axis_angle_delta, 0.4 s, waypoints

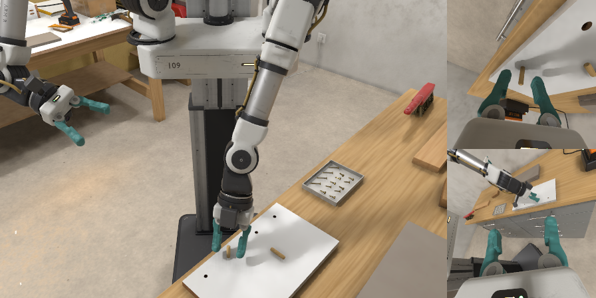R 398 -258 253, 31 87 -38, 85 -44 -31, 72. L 543 14 46, 39 -13 -91, 32 95 0, 34. Camera 1029 -1 652, -80 1 -59, 1 100 -1

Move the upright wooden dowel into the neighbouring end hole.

right position: 0.0 0.0 0.0; rotation: -0.72 -0.69 0.04 0.1
left position: 0.0 0.0 0.0; gripper: 0.3
